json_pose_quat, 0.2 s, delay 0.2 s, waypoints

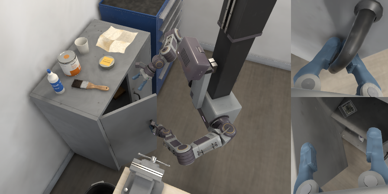R 415 -180 423, 75 10 -66, 13 -99 0, 72. L 369 -62 73, 35 -77 -54, -91 -41 0, 0. Camera 561 635 1464, -13 -56 -82, -96 28 -4
{"right": {"position": [0.415, -0.180, 0.423], "rotation": [0.026, -0.908, -0.060, -0.414], "gripper": 0.072}, "left": {"position": [0.369, -0.062, 0.073], "rotation": [0.260, 0.737, -0.475, 0.404], "gripper": 0.000}}

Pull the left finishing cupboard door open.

{"right": {"position": [0.436, -0.172, 0.368], "rotation": [0.025, -0.907, -0.063, -0.415]}, "left": {"position": [0.368, -0.005, 0.073], "rotation": [0.260, 0.738, -0.472, 0.407], "gripper": 0.001}}
